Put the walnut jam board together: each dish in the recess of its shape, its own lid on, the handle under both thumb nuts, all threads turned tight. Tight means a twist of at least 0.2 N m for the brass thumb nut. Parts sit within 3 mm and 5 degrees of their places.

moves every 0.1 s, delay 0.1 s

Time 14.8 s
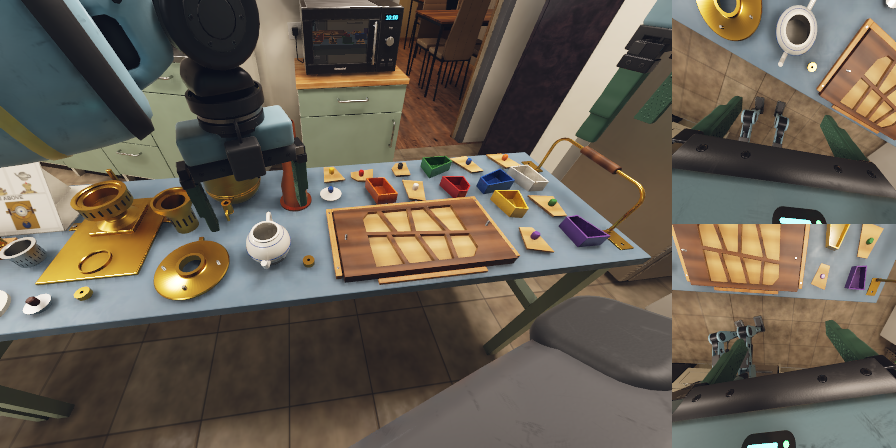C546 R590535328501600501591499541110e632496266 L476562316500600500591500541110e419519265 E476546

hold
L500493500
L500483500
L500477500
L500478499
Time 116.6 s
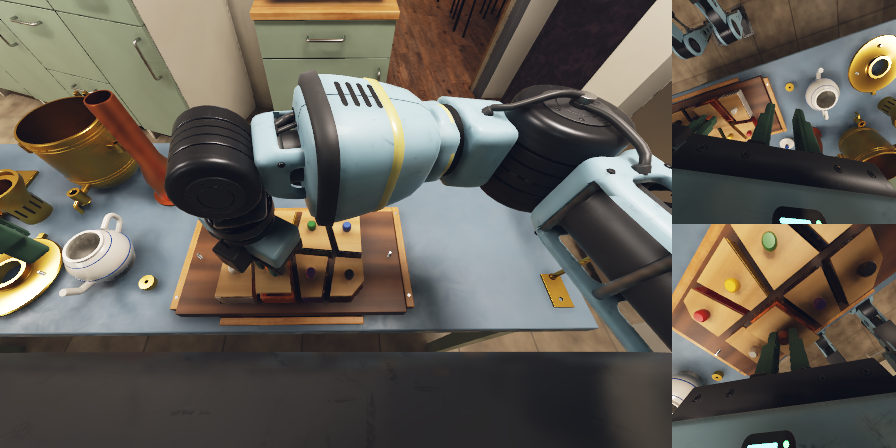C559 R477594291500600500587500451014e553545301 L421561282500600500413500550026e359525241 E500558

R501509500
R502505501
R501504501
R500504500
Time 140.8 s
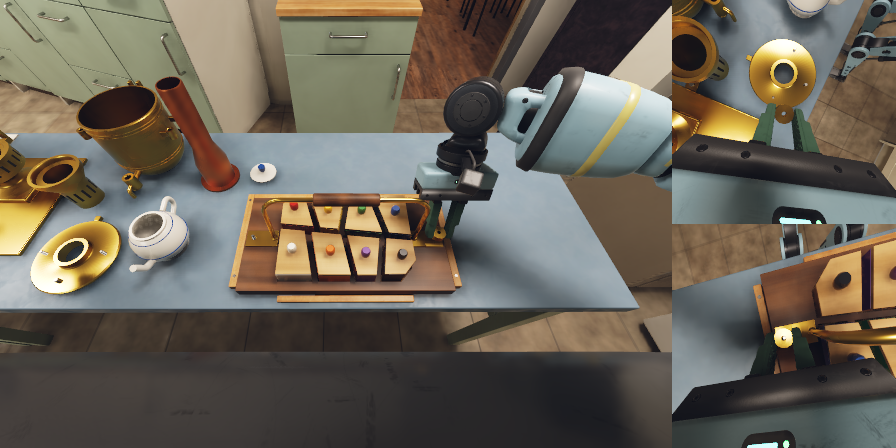C559 R550603310500591459400500500023e611545287 L365586298538592511527500404024e355539218 E500558

L562501509500473499500
L562501509500473499500
L562501508500473499500
L559502508500474499500
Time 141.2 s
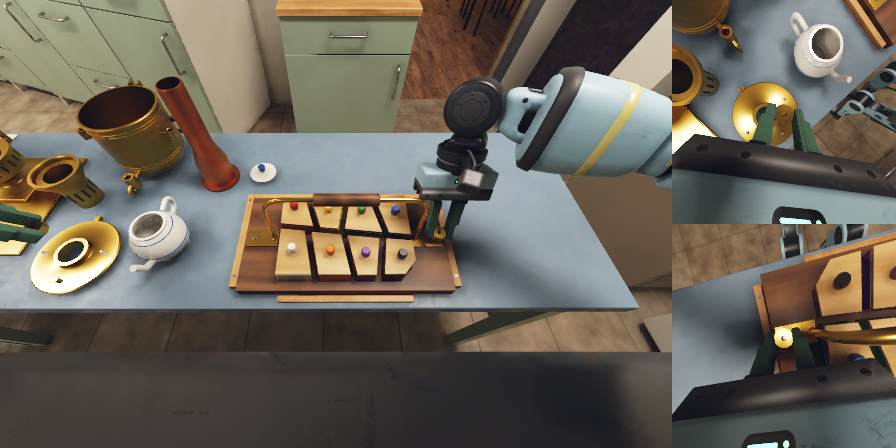C559 R550603310500591459400500500023e611545287 L391586302531592525562501422024e355540213 E500558

L556501508500475499500
L553501507500476499500
L552500507501477500500
L551500506501477500500
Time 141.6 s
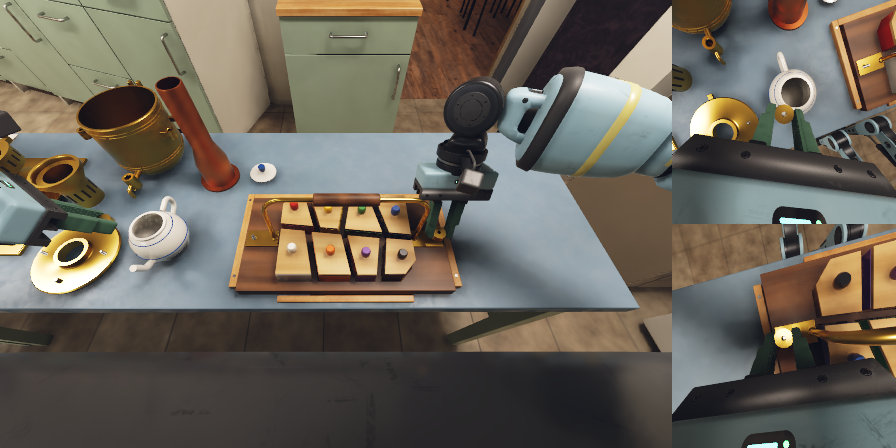C559 R550603310500591459400500500023e612545287 L415586305520591535586501449024e355537223 E500558

Re500501500 L551500506500477499500e513484560
L552500506500477499500e522479569
L555499507500478499500
L559501506500480499500
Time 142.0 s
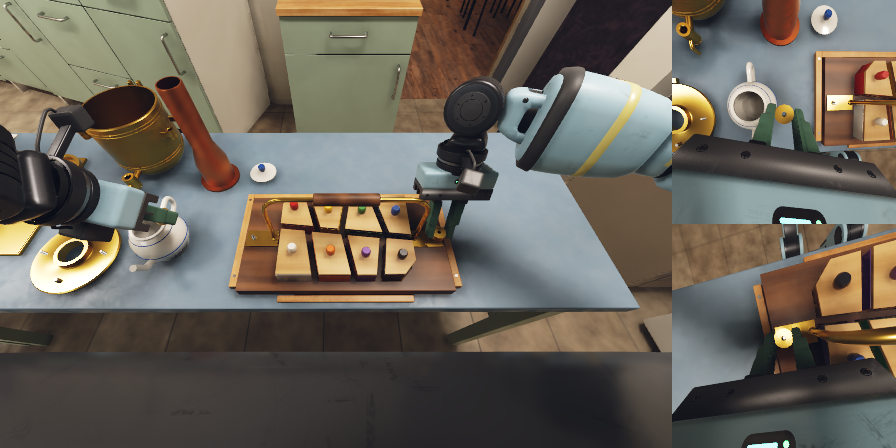C559 R550603310500591459400500500023e612545287 L437586307508591540598501480024e361531249 E500558

L559503506500486499500
L551505504501491499500e549493554
L534509502
L518510501500498500500
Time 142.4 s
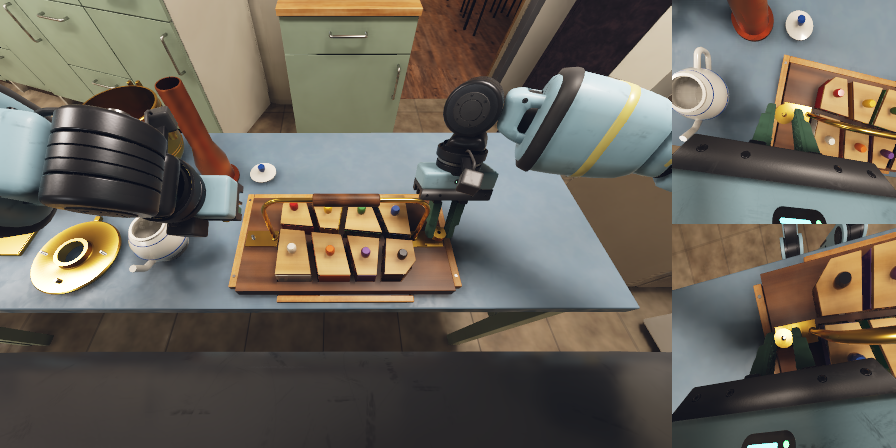C559 R550603310500591459400500500023e611545287 L460588309501591541600500498024e382526279 E500558

L507508501
hold
hold
L500500500
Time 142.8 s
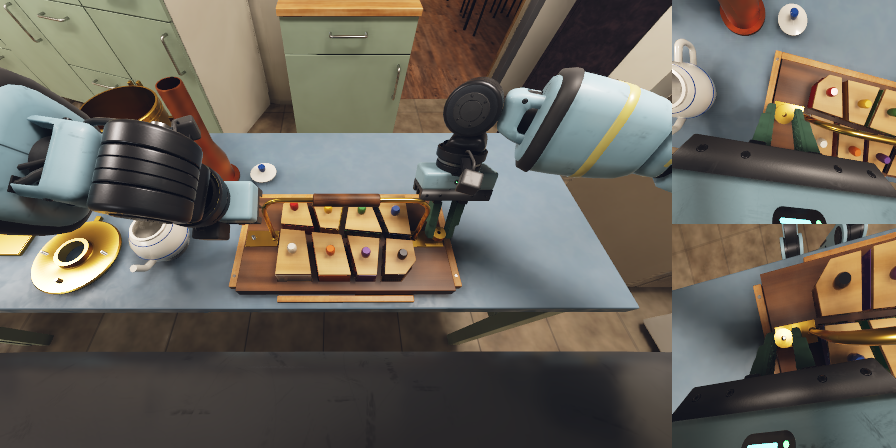C559 R550603310500591459400500500023e611545287 L463591310500591541600500500024e387527284 E500558

hold
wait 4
L500509500
L500518499
L500523499
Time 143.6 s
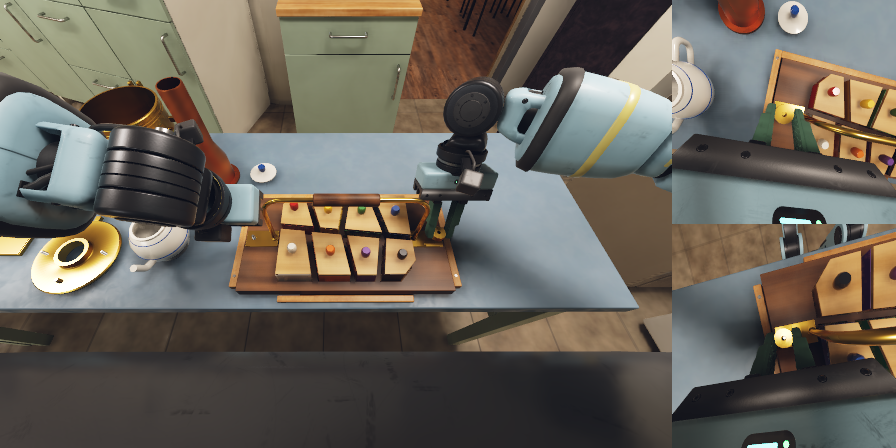C559 R550603310500591459400500500023e611545287 L463592310500591541600500499024e387528284 E500558

L500522499
L500517499e502508502
L500510499e501503501
L500506500
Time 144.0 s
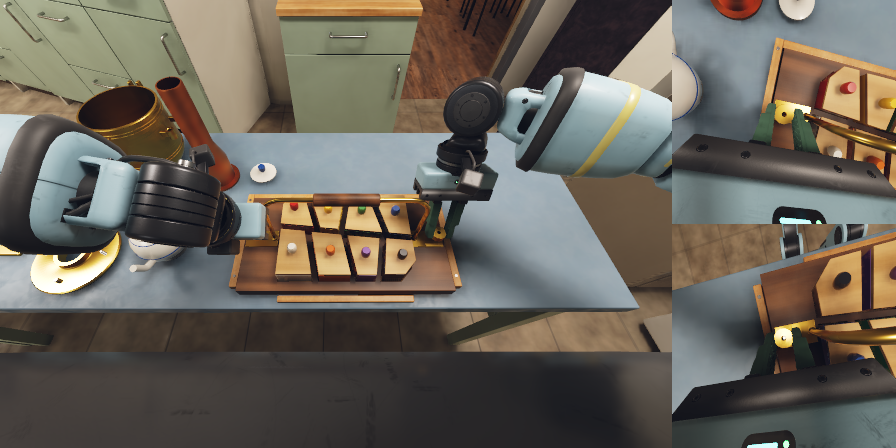C559 R550603310500591459400500500023e612545287 L463601309500591541600500499024e388533285 E500558

L500505500
L500504501
L500503502
L500503501
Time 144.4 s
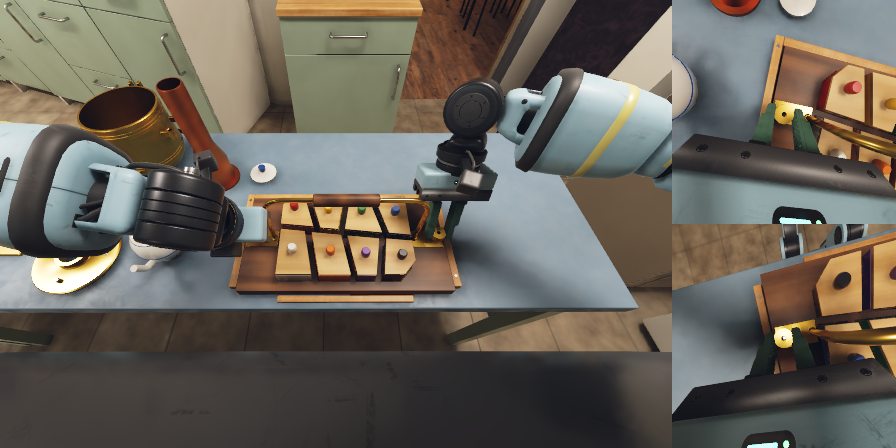C559 R550603310500591459400500500023e611545287 L463604310500591541600500499024e388535285 E500558

L500503500
hold
hold
hold
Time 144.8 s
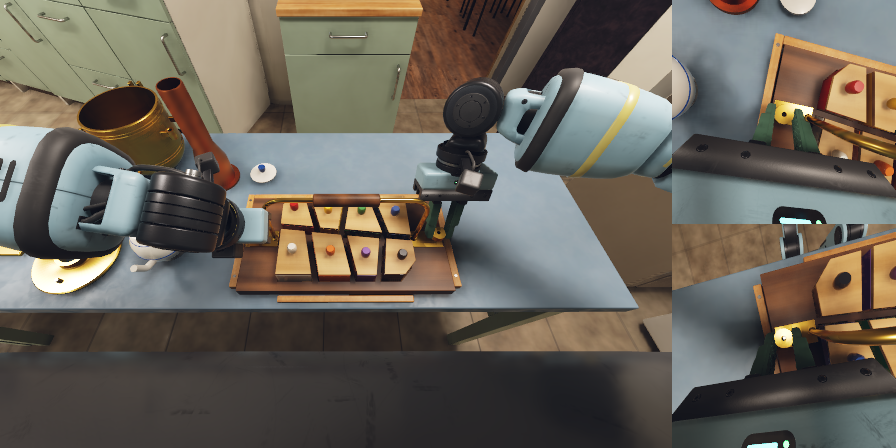C559 R550603310500591459400500500023e611545287 L463605310500591540600500499024e388535285 E500558

R500502500 L500502500
R500504500 L500503500
L500503500
R500502499500502500500 L500502501500502500500
R499502499500513500500 L500501501500512500500
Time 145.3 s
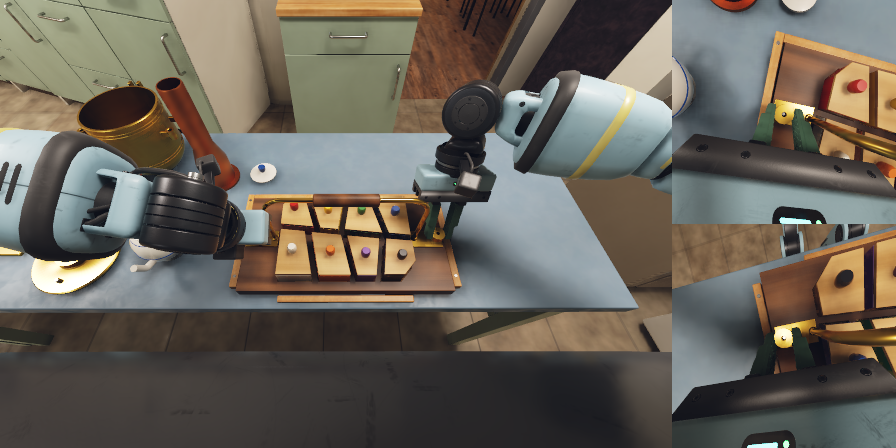C559 R550604310500591459400500500023e611545287 L463606309500591540600500499024e389536285 E500558

R499502499499527500500 L500501501500524500500e484495487
R498502499499541500500e523501483 L500502501500535501500
R498502500499551500500 L500502501500543501500e480487480
R498502500499554500500 L500502501500543501500
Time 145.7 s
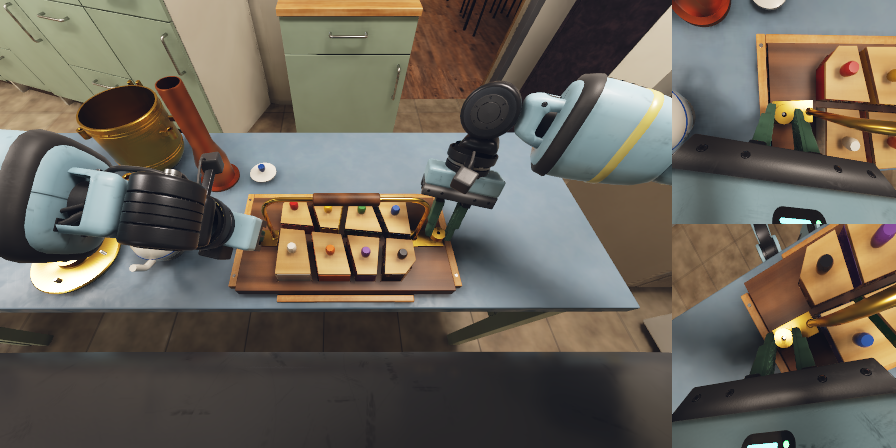C559 R550603310485591462407500537023e617545283 L463605309513591538595500468024e382534280 E500558

R498502500499554500500 L500502501500540501500
R498501500499552500500 L500502501500536501500e493491492
R498501500499550500500 L500502500500534501500
R498501500499548500500e517496478 L501502500500533501500
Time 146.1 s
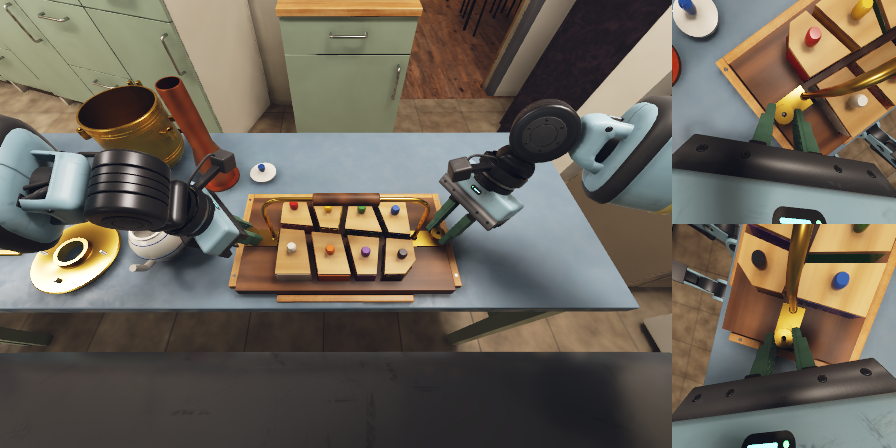C559 R549604311463592485460499592023e629545271 L464605309533591524560500420024e376529274 E500558

R498501500499545500500 L501502500500533501500
R499501500499542501500 L501502500500534500500
R499501500498541501500 L501502500500535500500e501514504
R498502500498540501500e501512496 L500502499500537500500e504520508
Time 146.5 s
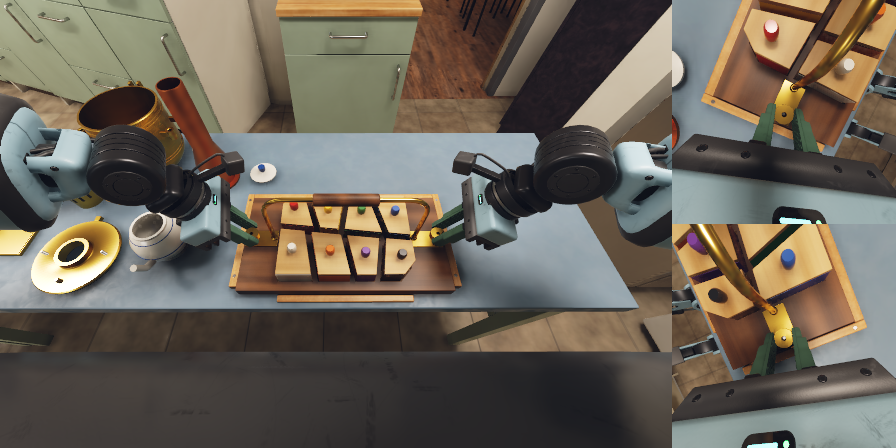C559 R549604311461591512527499596023e635545263 L464605309540591506515500401024e377528274 E500558

R498502500498541501500e497524499 L500502499500542500500e509522511
R499502500498542501500e493525504 L501501499500546500500
R499502500499545501500e486531510 L501501498500550500500
R499502500498547501500 L500501498500551500500
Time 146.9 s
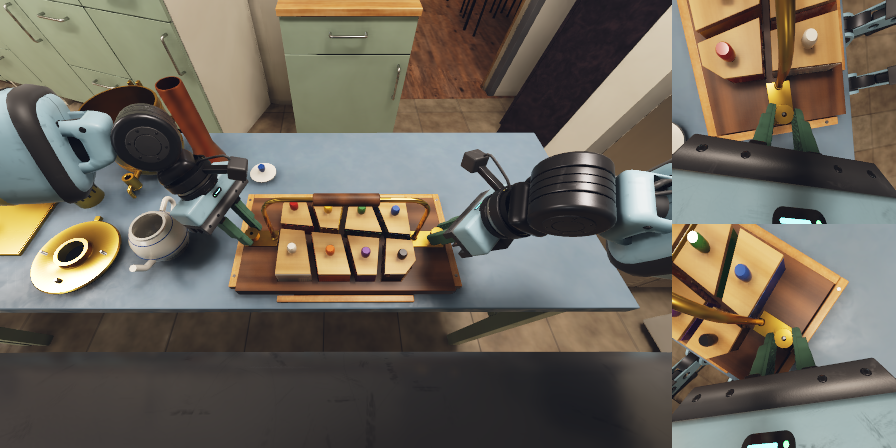C559 R550604311475591533577499563023e634552263 L464605309536591482457500410023e381536279 E500558

R499502500499542501500 L500501498500552500500
R499502500499534501500 L500501498500554500500e532503523
R499502499499521501500 L500501499500546500500
R499502499499508501510 L500501499499535500510
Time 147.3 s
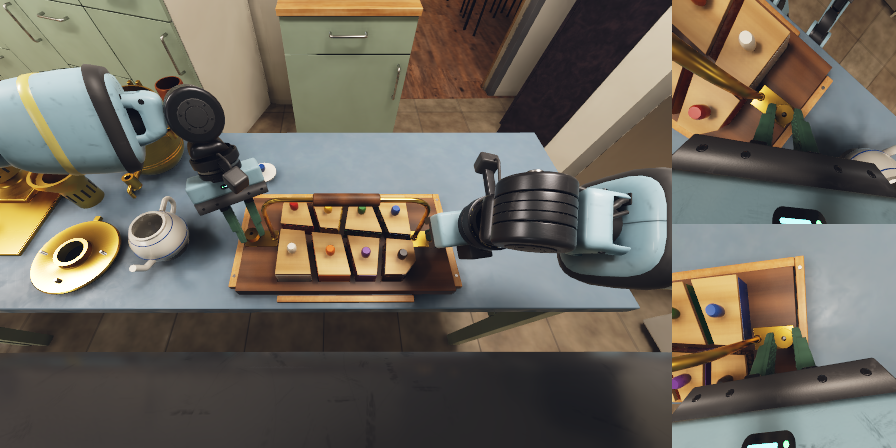C559 R550604311498591541600499507023e626561270 L463605309514592462406500466023e393537288 E500558

R498502499499492501508 L501501499500513500508
R499501500500479501500 L501501499500488500500e493498496
R499500500500467501500 L501500499500468500500
R499500499500459501500 L500500500500457500500
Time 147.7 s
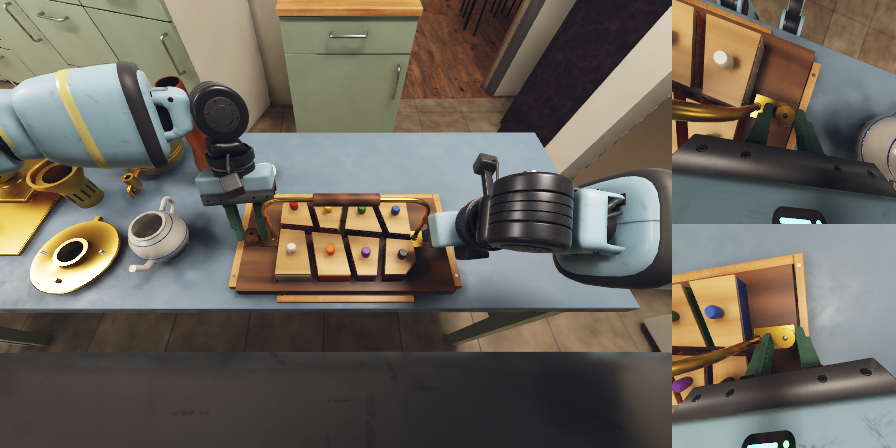C559 R549604311496591541600500510031e627560269 L463606308504591460400500491031e397538291 E500558

R499499499501456501500e518482481 L500500501500452499500e470499478
R499499500501456500500 L500500501501450499500
R500499500501458500500 L501500501500450500500
R500500499500459501500 L501501501500452500500e479495480
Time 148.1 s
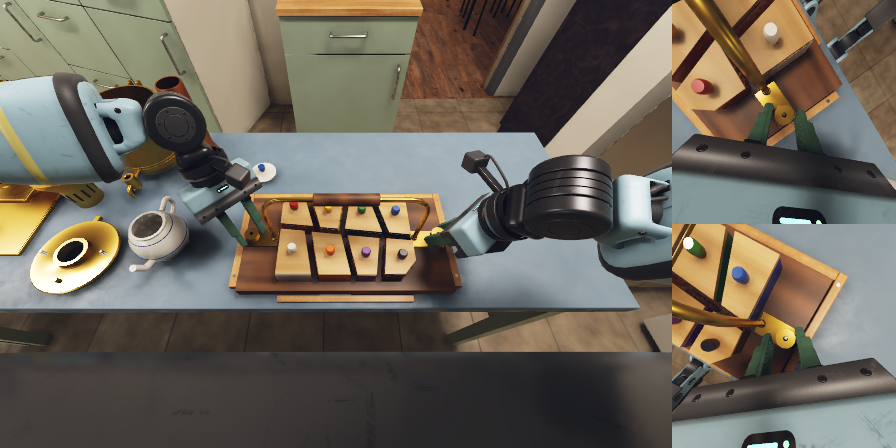C559 R549604311471591529571500570031e634554261 L464605309530591473433501426031e384537282 E500558

R500500500500459501500 L500500502500455500500
R500500500501458500500 L499499502500459500500
R500501499501456500500 L499501501500461500500
R499501499501454500500 L500500501500464499500e493496492
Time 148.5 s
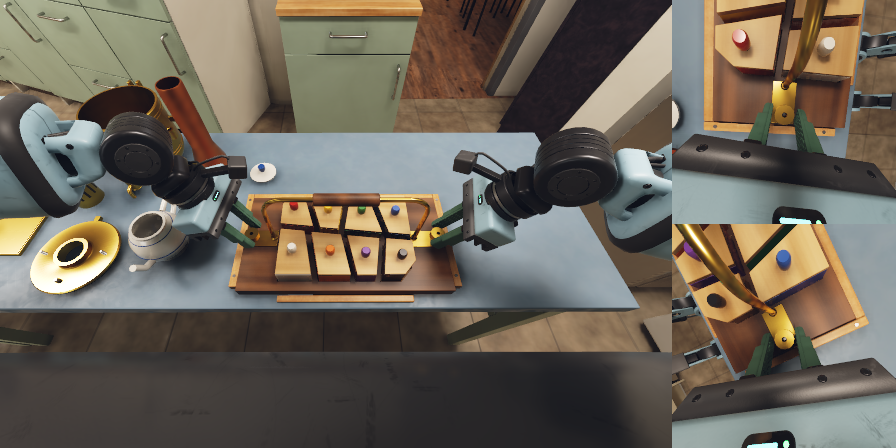C559 R549604311460591507517500598031e634553262 L464606309540592498493500400031e376536274 E500558

R500500499501452500500e482500524 L500500501500467499500
R501500499501448500500 L499500501500466500500
R501500499501444500500 L499500501500463500500
R500501499501442500500e469497533 L500501501500461500500e504515505
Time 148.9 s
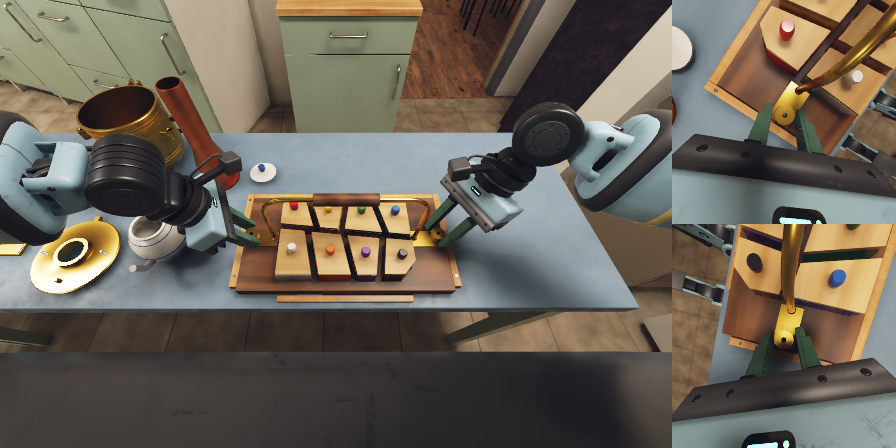C559 R549604310465591479448500585031e627554272 L464606309537591518543500410031e375535272 E500558

R501501500501442500500 L499500501500460500500
R502500500500450500500e473493524 L499500501501463500500
R501500500500463500469 L500499501501471499469
R501500500501487500500 L500500500500490499500
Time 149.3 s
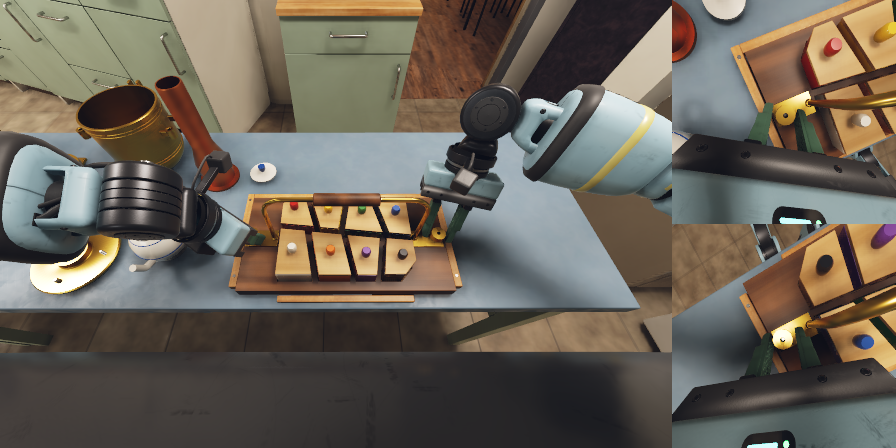C559 R549604310491591459402500520031e614552284 L464605310521591535585501447031e378539276 E500558

R499500500500514500500 L499500500500510500500
R499500500500536500500 L500500500500526501500
R498500500500548500500 L500501500499535501500
R498500500500555499500e530499473 L500501499499539500500
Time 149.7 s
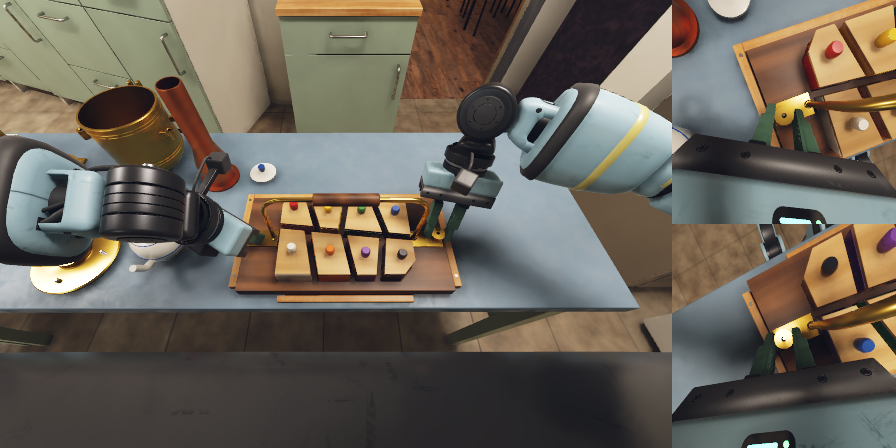C559 R549604310487591461405500531023e616553282 L464606310524591533581500441024e377540275 E500558

R498500501500557499500 L500501499500539500500
R498500501499555500500 L500500499500537500500
R499500501499551500500 L500500499500534500500e502496502
R499500501499549500500 L500500499500533500500
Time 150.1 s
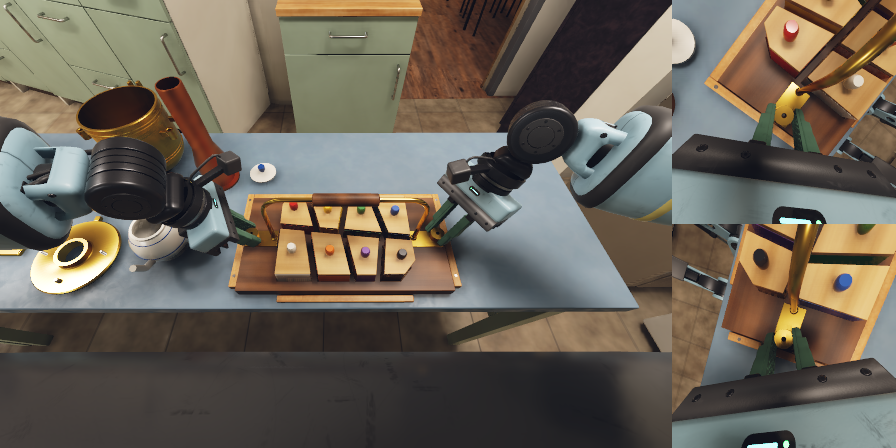C559 R549604310463591484458499591023e628553270 L464606309538591515537500407024e374538271 E500558

R499500500498546500500 L500500499500535501500
R499500500498544500500e509496488 L500500499500538501500
R499500500498542500500 L500500499500542500500e513510514
R499500499498542501500e500513495 L500500499500546500500
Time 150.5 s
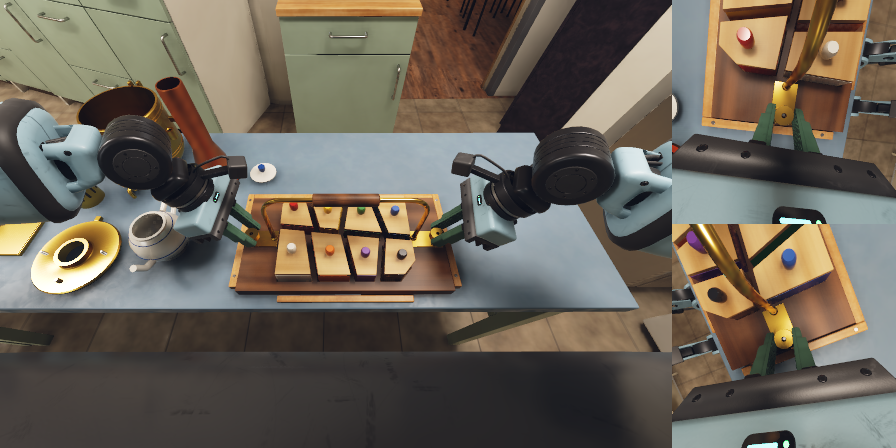C559 R549604311461591512527498596023e635551262 L464606309540591494485500401024e377538275 E500558

R500500499498541501500 L500500499500549500500
R500500499498543501500 L500500499500551500500
R500501499498544501500 L500500500500550500500e529501523
R500501499498544501500 L500500500500549500500
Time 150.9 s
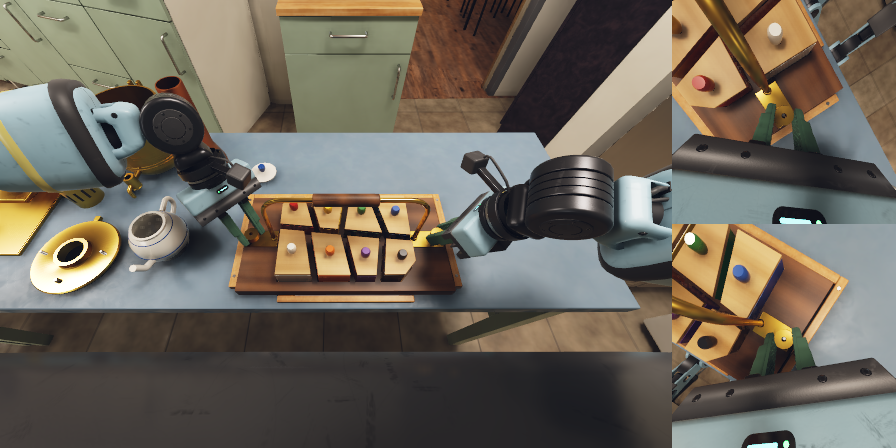C559 R549604311473591532573498568023e633556262 L464606308529591471430500429024e386541283 E500558

R500501499498540501500 L500499500500543500500
R500501499498533501500 L500499500500533500500e521497513
R500501499498521501500 L501499501500520500500
L501499501500508500500
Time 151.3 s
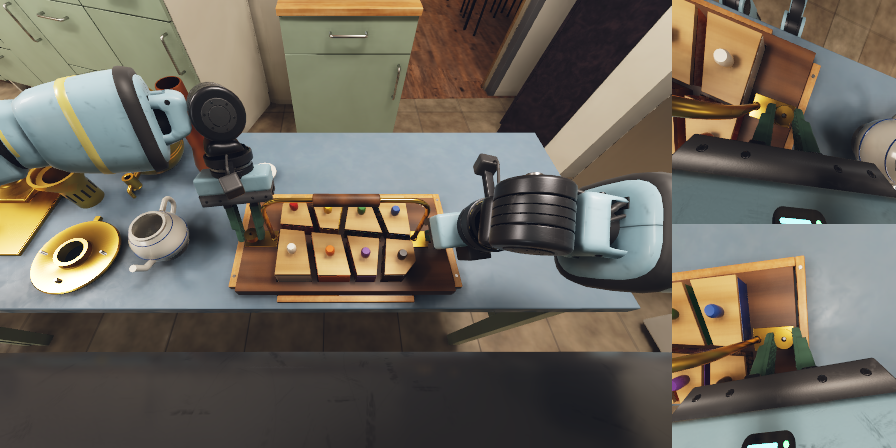C559 R550604311498591542600499507023e626562270 L463606308503591459400500493024e397541291 E500558

hold
R499501499499500501500
hold
R499501499499499501510 L502499501501499500510
R499501499499491501508 L502499501501491500507
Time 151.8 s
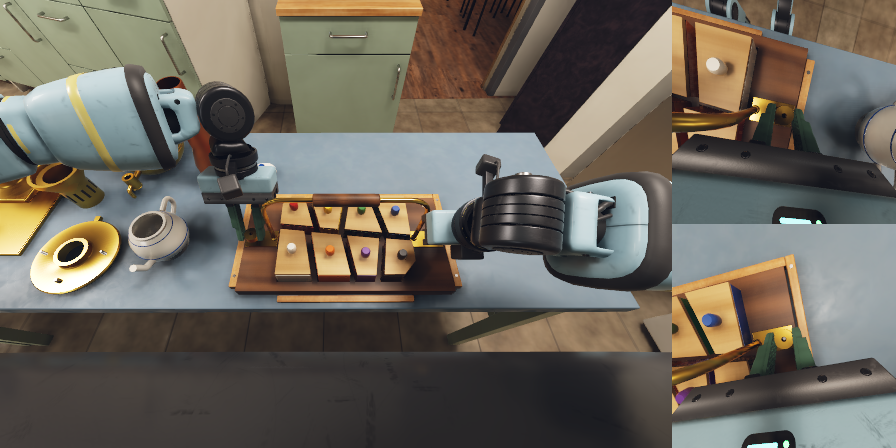C559 R550604311501591542600499500023e624563271 L463606308500591459400500501024e399541292 E500558

R499501499499478501500 L502499501501479500500
R500500499499467500500 L500501500500466500500e479501487
R500499499500459500500e522480480 L500501500500456500500
R499499500500456501500 L500500501500451500500
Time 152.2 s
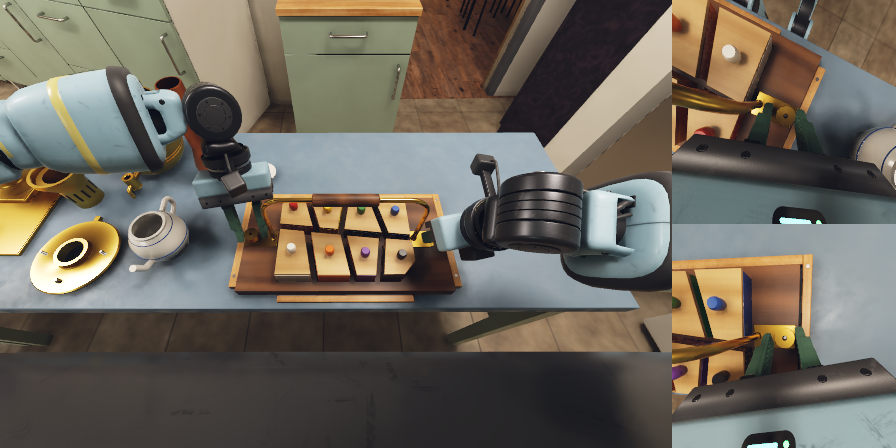C559 R549604311491591540598500521031e629560266 L464606308508591460402500480031e394541289 E500558

R500500500500457501500 L500500501501450500500e471499477
R500500500501457501500 L500501502501449500500
R500500500501457500500 L500500502500450499500e476496477
R500500500501457500500 L500500501500453499500
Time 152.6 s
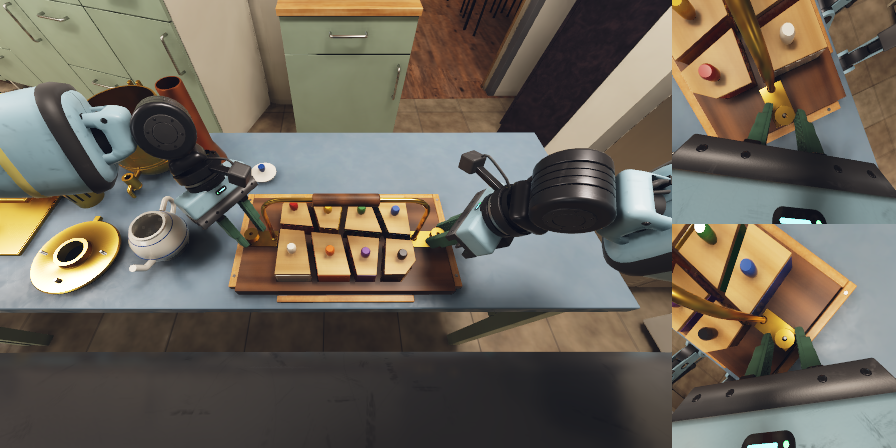C559 R549604311467591524559500580031e635554260 L464606309534592479448500415031e381541279 E500558

R499500499500457500500 L500500501500458500500
R500500499500456500500e491498515 L500501501500462500500
R500500500501452500500 L500500502500464500500
R500500500501449500500 L499500501500465500500
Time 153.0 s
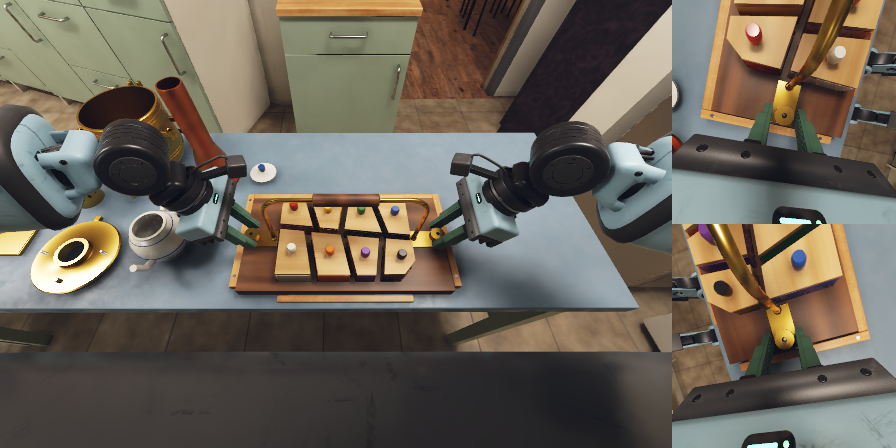C559 R549604310459591499499500600031e633553264 L464606309540591504509500400031e375540272 E500558

R500501499501446500500 L499500501500464500500e499500499
R501501499501443500500 L499500501501463499500
R501500499500443500500e470495531 L500500501501462500500
R501500499500445500500 L500500501500461500500
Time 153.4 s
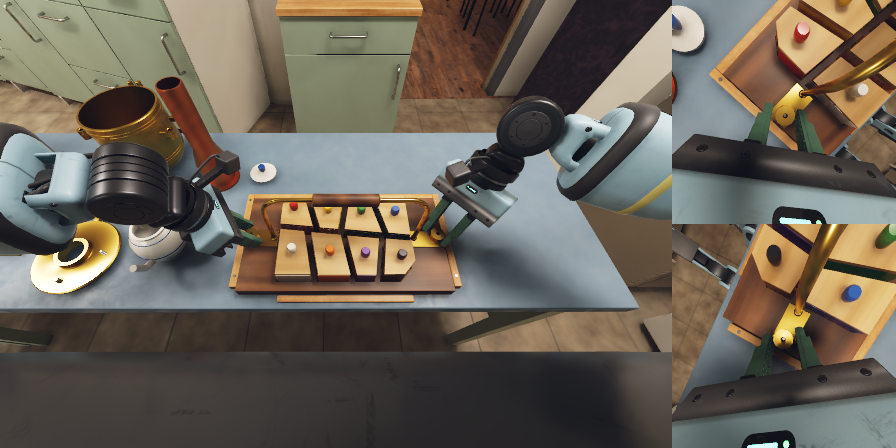C559 R549605310472591471428500569031e623555276 L464606310533591524558501419031e374540271 E500558

R502500500501453500500e475494522 L500500501500465499500
R501501500501465500469 L499500500500473499469
R500500500500490500500 L500500499500492500500
R500500500500517500500 L500500500500513500500e496494495
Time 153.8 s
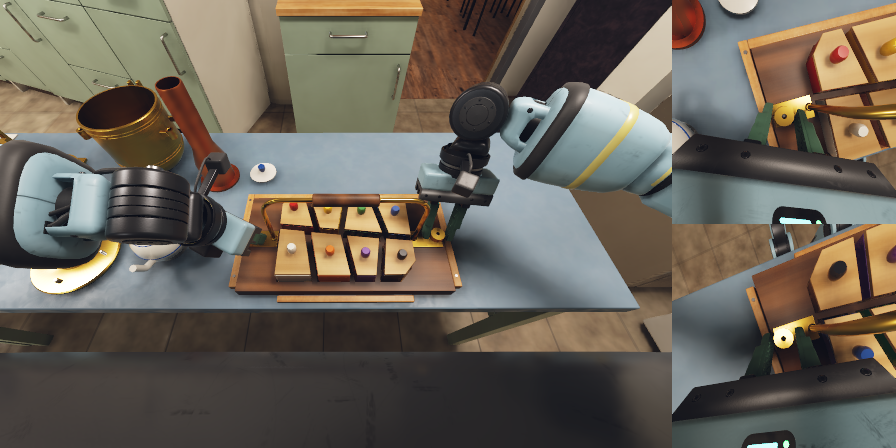C559 R549604310497591459400500507027e612552285 L464606310518591537590500456030e379543276 E500558

R499500500500538500500 L500500500500528500500
R498500500500550500500e528500477 L500500500500536501500
R498500500500555500500 L500500500500538501500
R498500501499558500500 L500500500500539500500
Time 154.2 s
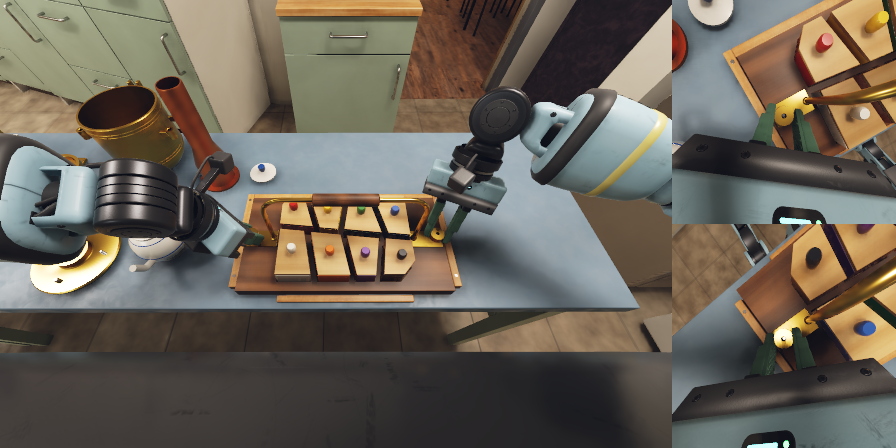C559 R549604310479591465414500550023e619553279 L464606309529591529571500429024e375541273 E500558

R499500501499555500500 L500500500500537500500
R499499501499551500500e522495474 L500500500500534500500e502494503
R499499501499547500500 L500500500500533501500
R499499500499545500500 L500500499500535501500
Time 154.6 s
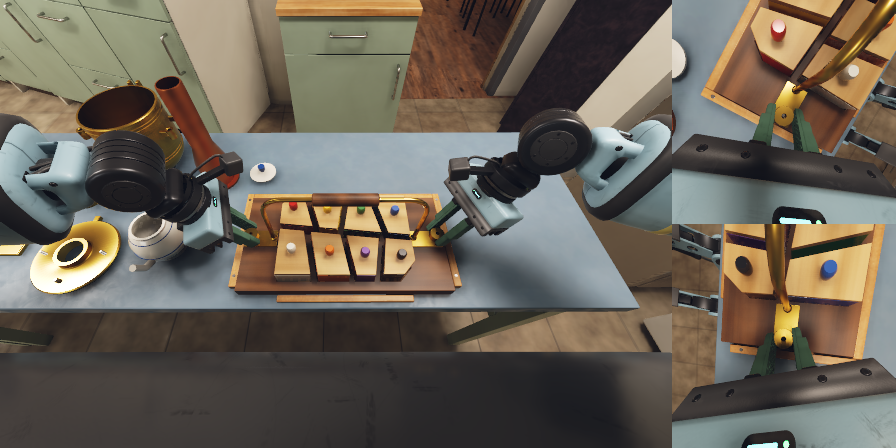C559 R549604310460591492479499598023e631552267 L464605309540591510524500403024e374538272 E500558

R499499500498544500500 L500500499500539500500
R499500500498542500500 L500500500500543500500e513511514
R499500500498541500500e500511496 L500500500500546500500
R500500500498542501500 L500499500500549500500
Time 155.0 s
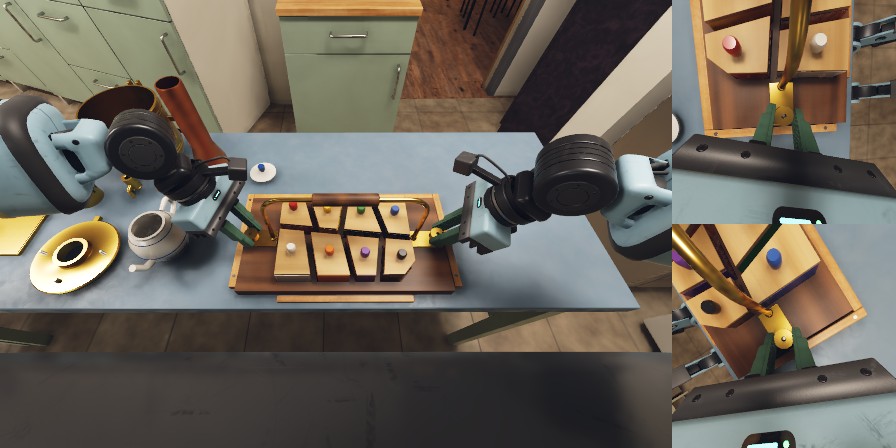C559 R549604311462591516536499593023e635552261 L464606309539591490476500403024e378540276 E500558

R500500500498542501500 L500499500500550500500
R500500500498544500500 L500499500500551500500
R500500499498545501500 L500499500500549499500e530499522
R500500499499540501500 L500499501500541499500
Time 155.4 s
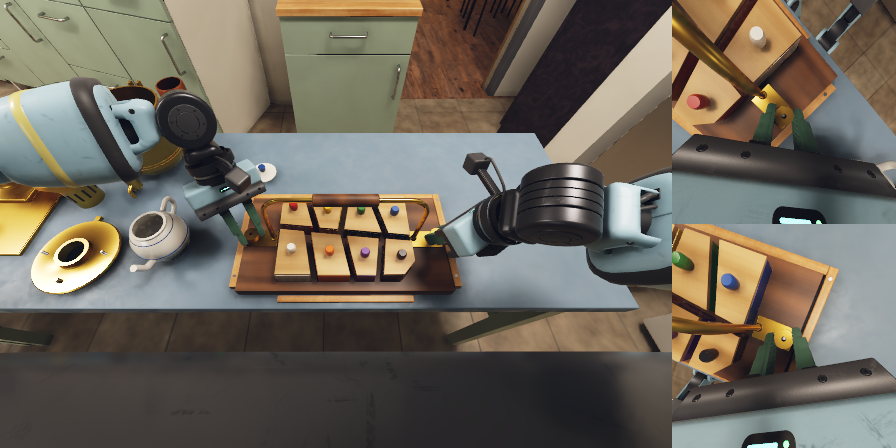C559 R549605311482591537589499547023e631558264 L463606308519591464412500453024e390543286 E500558

R500500499499531501510 L501499501500532500510
R500500499499509501508 L502499501501509499507
R500500500499485500500 L502499501501485499500
R500500500500467500500 L500500500500467500500e479499487
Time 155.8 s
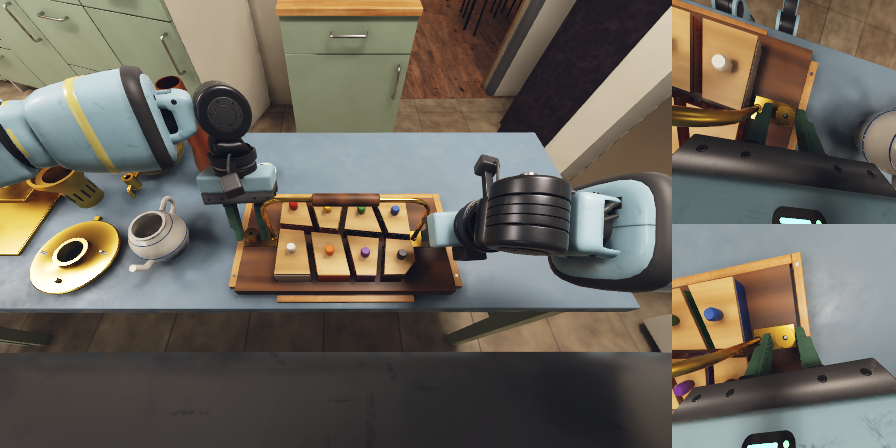C559 R549604311497591541600500507031e625563270 L464605308503591459400500493034e397542291 E500558

R499500499500459500500e522481480 L500501500500456500500
R500500499500456500500 L501500501500451500500
R499500500500456501500 L501500501500449500500
R499500500500457501500 L500501501500450500500e474497477
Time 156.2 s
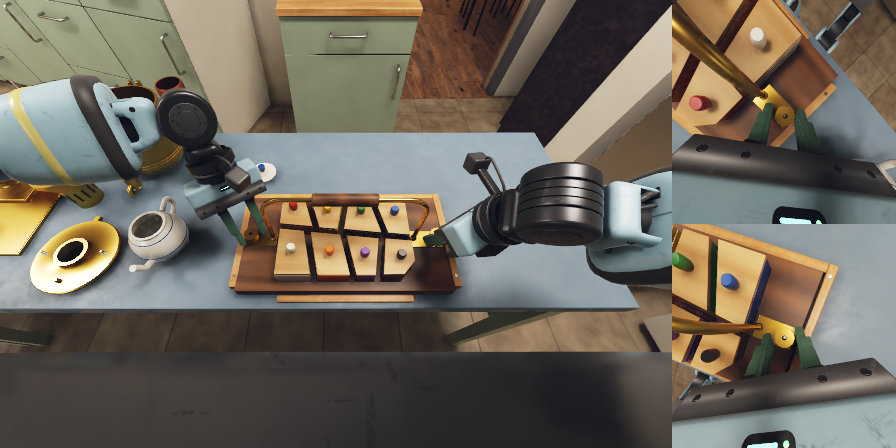C559 R549604311476591533581499559031e633556262 L464606309525591468421500438031e387542284 E500558

R500500500501458501500 L500501501501451500500
R500500500501458500500 L500500502501454500500
R500500500501457500500e494496511 L500500501500458499500
R500500499501456500500 L500500501500462499500
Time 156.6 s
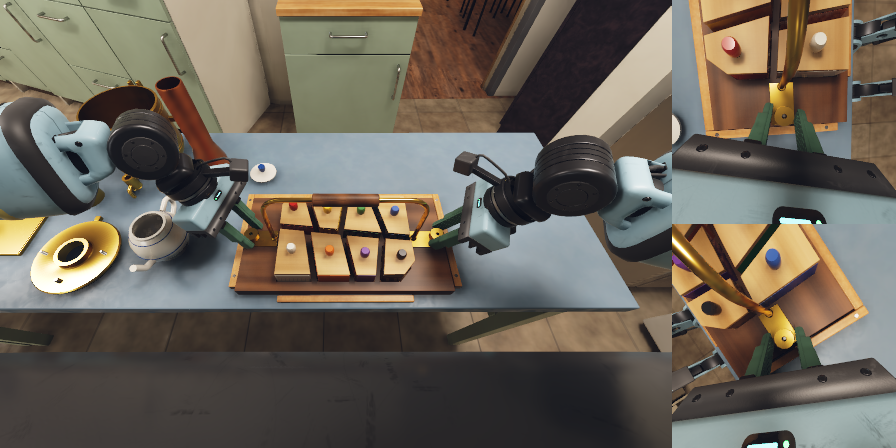C559 R549605311461591512530500596031e634554261 L464606309540592493482501402031e377542275 E500558

R500500499501452500500 L499500501500464500500
R500500499500448500500 L499500501500465500500e497499496
R500500499500446500500 L499500501500465500500
R501501499501444500500e472501530 L499500501500463500500
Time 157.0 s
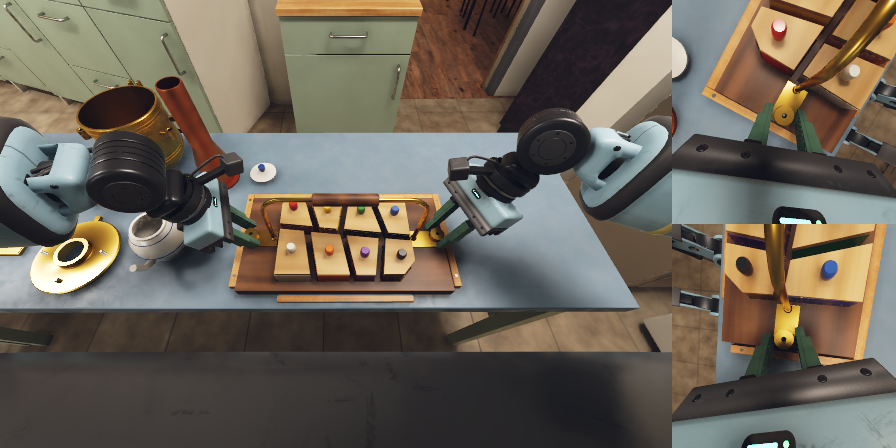C559 R549605310462591483460500592031e628554270 L464606309538591515536501407031e374541271 E500558

R501501499501443500500e471495530 L500500501500461499500
R501500500501444500500 L500500501500460499500
R501500500500455500500 L499500501500457500500e517518516
R501500500500467500500 L499500500500455500500
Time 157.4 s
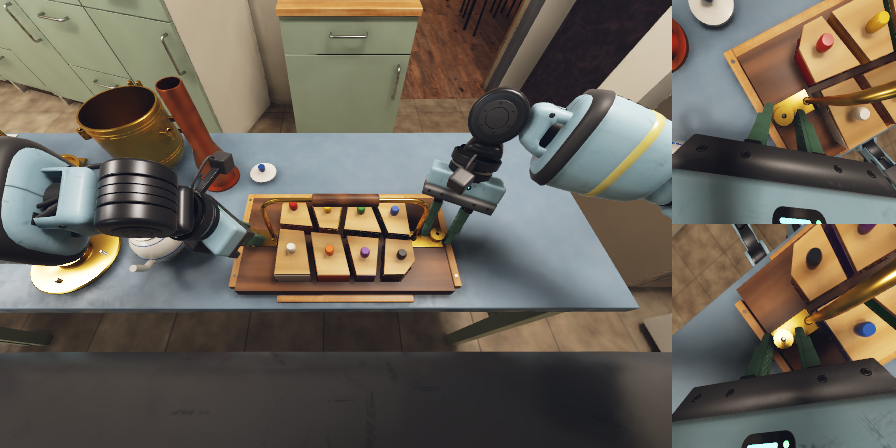C559 R549605310483591463409500541031e616554282 L464606310527591531576500435031e376544274 E500558

R501500500501481500500 L500500500501460500500
R501500500500494500469 L500500500501470500469
R500500500500511500500e507497496 L500500500500493500500
R500500500500526500500 L500500500500516500500
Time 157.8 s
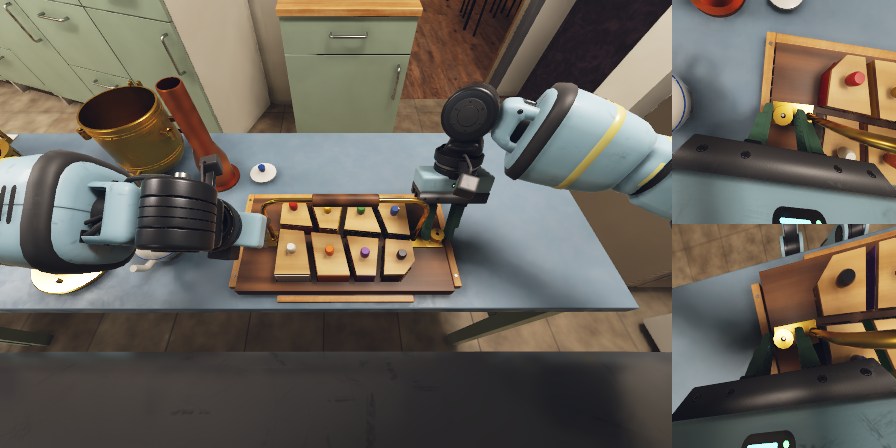C559 R549605310500591459400500500025e611553286 L463606310502591541600500493027e385551281 E500558

R499500500500540500500 L501500500500533500500e479489483
R499500500500550500500 L501500500499542500500
R498500500500555500500 L501500500499544500500
R499500501499557500500e530497470 L501500500500543500500
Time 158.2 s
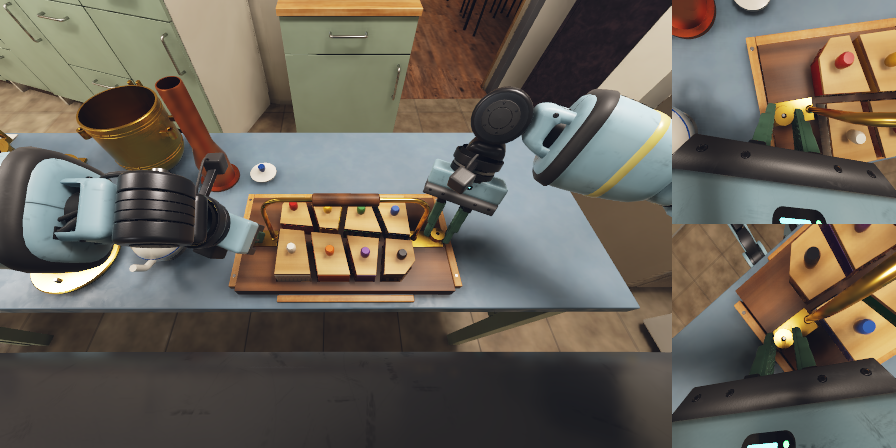C559 R549604310482591463410500543024e620554279 L464606310515591538592500462024e378547275 E500558

R499500501499555500500 L501500500500539500500
R499500501499551500500 L501500500500535500500e495492495
R499500501498548500500 L500500500500533500500
R500500500498545500500 L500500500500533500500
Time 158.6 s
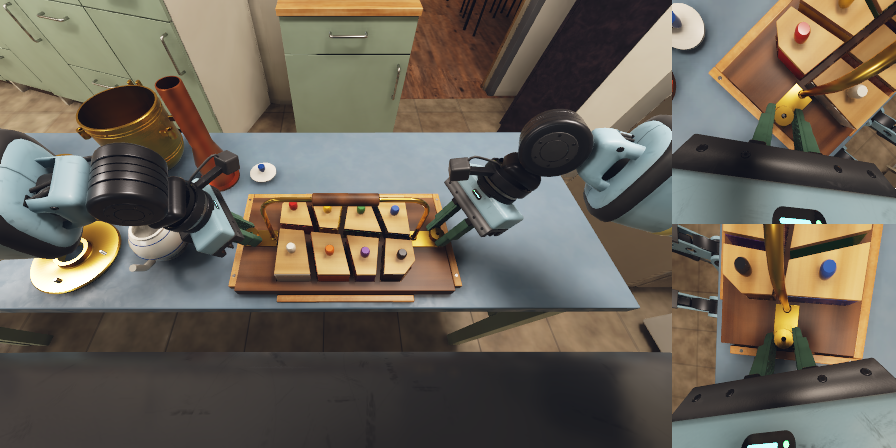C559 R549604310461591489471499596024e631552267 L464606310534591522554500416024e373544270 E500558

R500500500499544500500 L500500499500535501500
R500500500499542500500 L500500499500537501500
R500500500498541500500e499512496 L500500499500539500500e510498514
R500500500498542500500 L500500499500543500500
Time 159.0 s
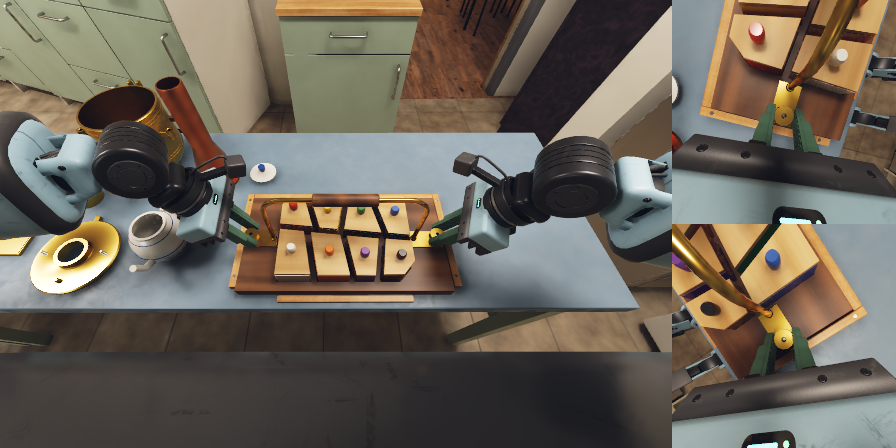C559 R549605311464591519544499590023e635552261 L464606309541591500499500400024e375544272 E500558

R500500499498543500500 L500500500500546500500
R500501499498544500500 L500500500500548500500
R501501499499544501500 L500499500500549500500e528500525
R500501499499539501500 L500499500500552500500
